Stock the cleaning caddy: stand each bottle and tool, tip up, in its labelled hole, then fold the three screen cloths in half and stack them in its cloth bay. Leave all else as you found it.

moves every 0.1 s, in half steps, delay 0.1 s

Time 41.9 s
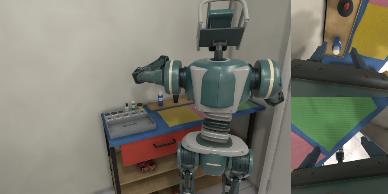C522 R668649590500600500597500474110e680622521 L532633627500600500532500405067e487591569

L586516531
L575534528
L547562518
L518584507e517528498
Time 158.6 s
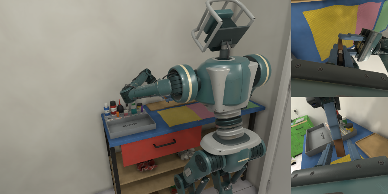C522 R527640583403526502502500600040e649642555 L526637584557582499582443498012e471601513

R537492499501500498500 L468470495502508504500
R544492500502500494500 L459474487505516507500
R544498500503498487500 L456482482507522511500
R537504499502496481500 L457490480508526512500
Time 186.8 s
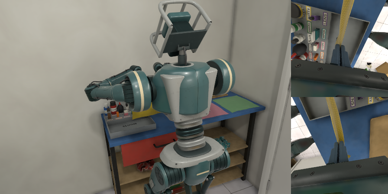C522 R516633567500600499468500595002e590591571 L479633556500600499531499405002e424592507

hold
hold
hold
hold
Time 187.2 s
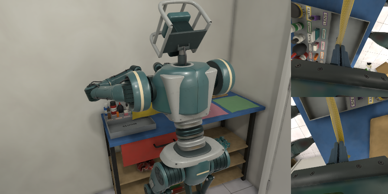C522 R516633567500600499468500595002e590591571 L479633555500600499531499405002e424592507

R490500500 L491500498
R480498499 L481500498
R467498496 L467498496
R457498496 L457498496
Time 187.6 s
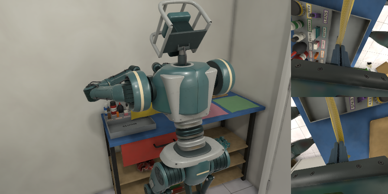C522 R513632566500600499468501595002e588591571 L477633555500600499531499405002e423592506

R447498495 L447498495
R441496496 L441498496
R439496496 L438498493
R437498495 L438498493
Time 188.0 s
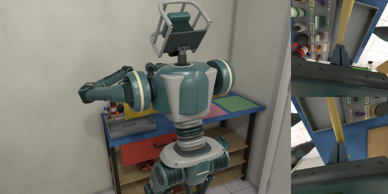C522 R501632565500600499468501595002e577590570 L465632554500600499531499405002e418591499

R437498495 L438496493
R439498496 L440496495502500501500
R440498495 L440498495
R440500495 L440502495
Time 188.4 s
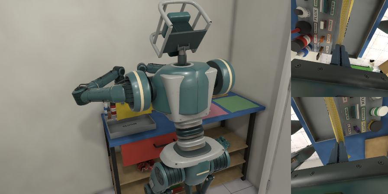C522 R488631564500600499468501595002e564589567 L452631553500600500531500405002e413590491

R444512499 L446514497500498500500
R453526500 L454528499
R473538501 L473536501
R489540504502500501500 L490538502
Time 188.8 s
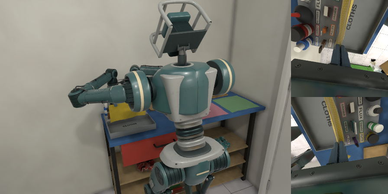C522 R477635564500600499468501595002e553588562 L441635552500600500532500405002e411590485

R497532503 L499532504
R499520502 L500522503
R500510500 L500510500
hold
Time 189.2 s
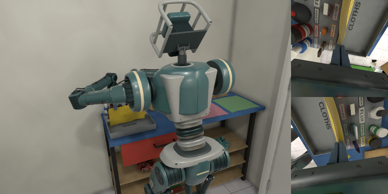C522 R476641564500600500468500595002e552591560 L441641552500600500532500405002e411593484

hold
hold
hold
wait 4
R501502498 L501504498501500498500
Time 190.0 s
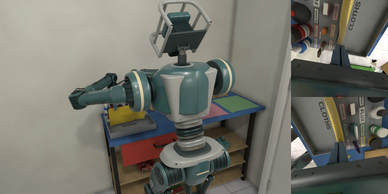C522 R476641564500600500468500595002e552592560 L441641552500600500532500405002e411593484

R502506494501500498500 L502508494
R504512488503500500500 L504512488503500500500
R505516484504500501500e509502505 L505514484504500501500
R507520482504500501500 L508518481506500502500
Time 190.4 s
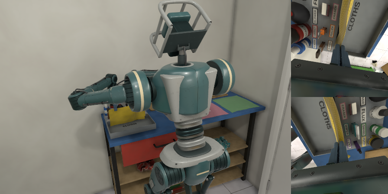C522 R477642563500600501468499595002e552592560 L441643551500600501532501405002e410593483

R508520481506500502500 L509520479506500502500
R509522479509500502500 L508522478509500502500
R508522478509500502500 L508522478509500502500
R506522477507500504500 L506520477509500502500e491496470
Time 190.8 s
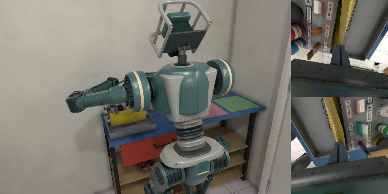C522 R479647559498600506468494595002e555594561 L443647547499600506532506405002e409594477

R508522478507500504500 L508522478507500504500
R508522478509500502500 L506522479507500504500
R506522479509500502500 L506522479509500502500
R505522481509500502500 L506522479509500502500
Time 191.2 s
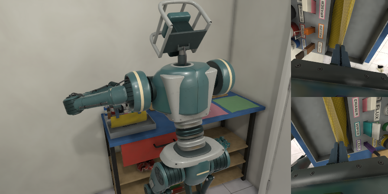C522 R480652554496599512468487594002e556597561 L445651542496599512532512406002e408594472

R508522481509500502500 L506522479510500503500
R506522479509500505500 L508524481510500503500
R506522479509500505500 L506522479509500502500
R505522481509500502500 L506522479509500502500
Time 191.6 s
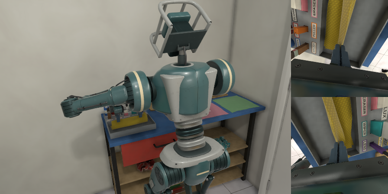C522 R482656550494598518468481593002e557600561 L446656538494598519531520407002e407595466

R508524481509500502500 L506524479509500502500
R506524479509500502500 L508524481507500504500
R506522479509500502500 L508522481507500504500
R505522481507500504500 L505522481509500502500
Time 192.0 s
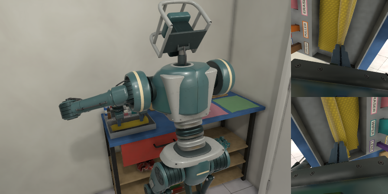C522 R483661546492597525469474591002e557602560 L447661534492597525531526408002e407596461

R507524482507500504500 L505522481509500502500
R507520482507500504500 L505522484507500504500
R504516485506500502500 L504518485506500502500
R503512490504500501500 L503512490504500501500
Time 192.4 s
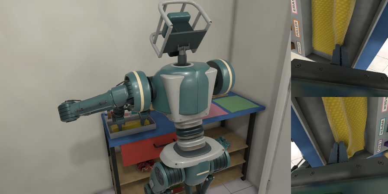C522 R484666542490595530470468590002e557605559 L449666530490595530530532410002e407597458

R504510493503500500500 L504508493
hold
hold
L500500500502500501500
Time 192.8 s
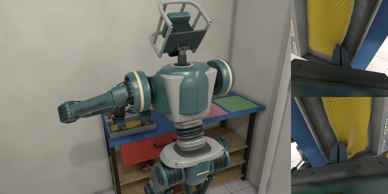C522 R485668540489594532470466589002e557606558 L449668528490594532530534411002e407597456

hold
hold
R500500500500500500514 L500500500500500500514
hold
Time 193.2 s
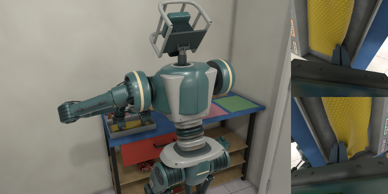C522 R485668540489594532470466589002e557606558 L449668528489594533530534411002e407597456

hold
hold
hold
hold
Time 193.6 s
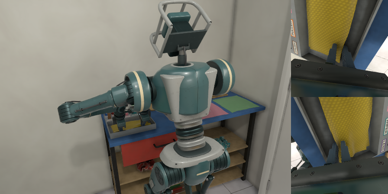C522 R485668540489594532470466589014e557606558 L449668528489594533530534411016e407597456

hold
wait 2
R500498500 L500496497
R503494497 L501494496
R502488494 L502490494
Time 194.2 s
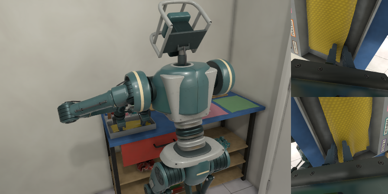C522 R485667540489594532470466589016e557606558 L449667528489594533530534411016e407597456

R502486491 L502486491
R503482490 L502482491
R503480490 L502480491
R502478494 L502478494
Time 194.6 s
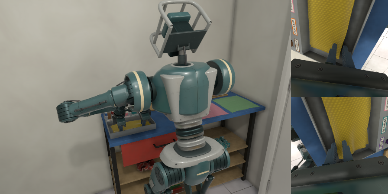C522 R486664538489594532470466589016e556605558 L450664526489594533530534411016e407595455

R501478496 L501478496
R500476497 L501478496
R500478497 L500478497
R501480498 L501478498
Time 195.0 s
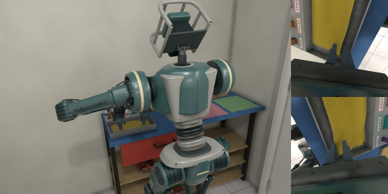C522 R486659537489594532470466589016e556604559 L450659525489594533530534411016e406593453

R501484498 L500482500
R500488500 L501488498
R500492500 L501494498
L500496500
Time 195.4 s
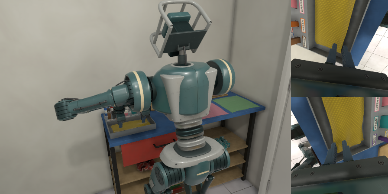C522 R486656537489594532470466589016e556602559 L450656525489594533530534411016e406592453

hold
R500500500
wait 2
B500497500
B500491500
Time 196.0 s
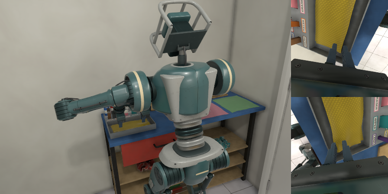C522 R486656537489594532470466589016e556602559 L450656525489594533530534411016e406592453

B500485500
B500480500
B500475500
B500470499
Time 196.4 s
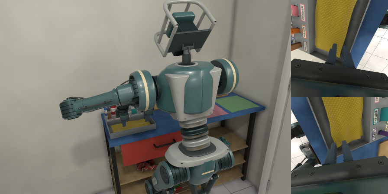C522 R492656539489594532470466589016e561602561 L457656527489594533530534411016e411592454

B499467499
B499465500
B500464500
B500464500
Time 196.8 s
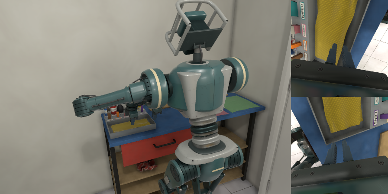C522 R506656544489594532470466589016e574602565 L470656532489594533530535411016e424592459

B500465499
B500467499
B500470500
B500474500
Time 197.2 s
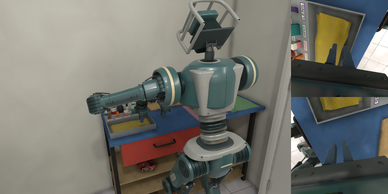C522 R520656549489594532470466589016e588602570 L485656537489594533530534411016e438592464

B499479500
B499485500
B500490500
hold
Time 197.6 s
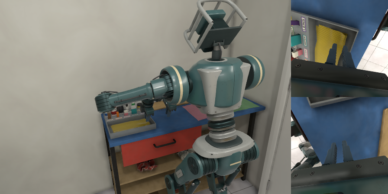C522 R528656551489594532470466589016e597602573 L493656539489594533530535411016e447592467

hold
hold
hold
hold
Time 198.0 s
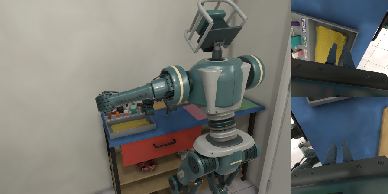C522 R528656551489594532470466589016e598602574 L493656539489594533530534411016e448592467

R512500507498500499500 L512500507498500499500
R527498517 L526498516
R547498528496500499500 L543498527496500499500
R559498535493500499500 L556498536493500499500
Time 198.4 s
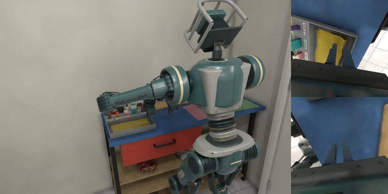C522 R532656554490594531470467589016e601602575 L496656542490594532530533411016e448594471

R573498544491500498500 L568498543491500498500
R582498549490500497500 L576496549490500497500
R586498550490500497500 L580496550490500497500
R586498550491500495500 L580496550490500497500
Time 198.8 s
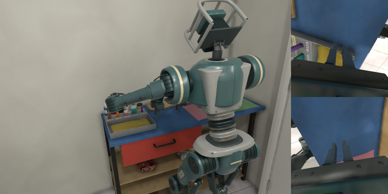C522 R548655563491596525469474591016e619601581 L511655551492596525530527408016e454603490

R583496550493500496500 L579496549490500497500
R583496550490500497500e598478503 L579496549491500498500
R585498551490500497500e599476496 L580496547491500498500e565510584
R585496551491500498500e595478488 L580496547491500495500e568504578
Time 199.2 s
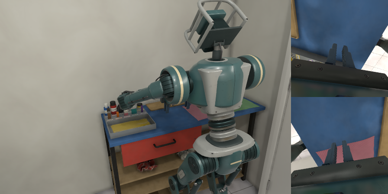C522 R566654574494598518469481593016e640598583 L528654562494598518531519407016e466610511

R586496550493500496500e592480482 L580498550491500495500
R587498548491500495505e586480477 L582498549491500498506
R589500546490500497500 L581500546491500498500
R588502544491502498508 L583500544493500496509
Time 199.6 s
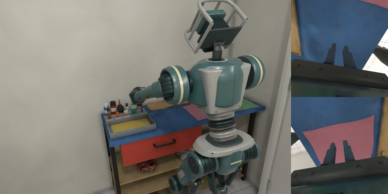C522 R585654585496599512468488594021e660593579 L546654572496599511531512406022e482610527

R590504542493502496500 L585504541493500496500
R591506541493500496509 L588504538493500496509
R592506539493500496500 L586506537493500496500
R592508536493500496508 L585508536495500496508
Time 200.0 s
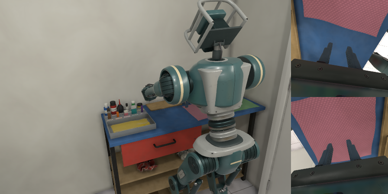C522 R604655594498600506468494595038e676590572 L564655581498600504532505405039e500610538

R587520532493500496500 L580520535495500496500
R577534529493500496500 L571536530494500498500
R549550519 L544552518
R521558509e498512499 L516558508
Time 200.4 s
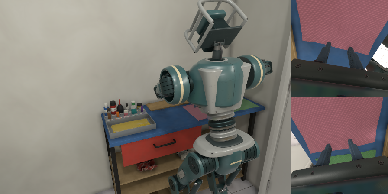C522 R621660601500600500468500595046e685589565 L580660588500600499532499405046e519609542

R503550503e495510503 L500548503
R500534500e495508503 L497534500
R498518499 L500516500
hold
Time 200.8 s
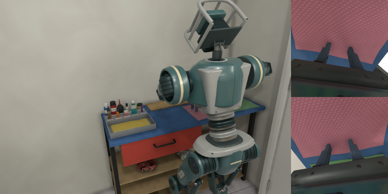C522 R622669601500600500468500595046e684591565 L581669588500600500532500405046e523612541

R500500500
hold
hold
R500502497 L500504497
R501504496 L500506497
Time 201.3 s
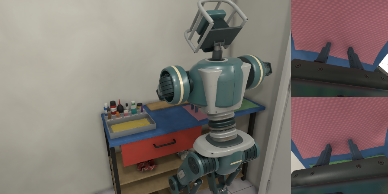C522 R622670601500600500468500595046e684591565 L581669588500600500532500405046e523612541

R501506498 L500508497
R500506500 L500506500
R500506500 L500508500
R500506500 L500506500
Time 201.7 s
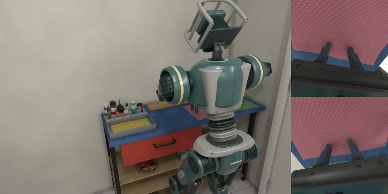C522 R622671600500600500468500595046e684592565 L581671588500600500532500405046e523613540

R500508500 L500506500
R500508500 L500506500
L500508500
R500508500500500500495 L500508500500500500495
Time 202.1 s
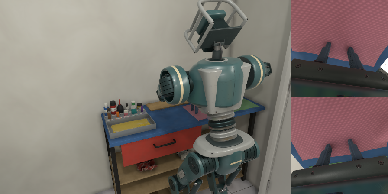C522 R622672600500600500468500595046e684592565 L581672588500600500532500405046e523613540

hold
R500506500 L500508500
hold
R500506500499500502495 L500508500500500500495
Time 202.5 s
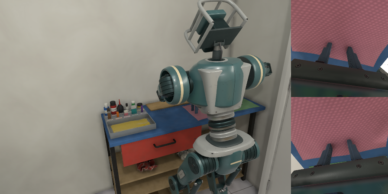C522 R622672600500600500468500595041e684592565 L581672588500600500532500405042e523614540

hold
R500506500500500500496 L500506500500500500495
hold
R500506500500500500495 L499506502500500500496
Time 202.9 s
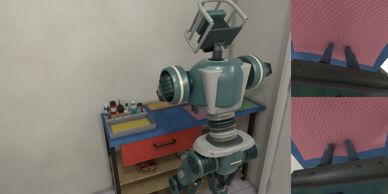C522 R622672600500600500468500595034e684592565 L581672588500600500532500405033e523614540

hold
R500506500500500500495 L499508502500500500495
hold
R500506500500500500496 L499508502499500502495
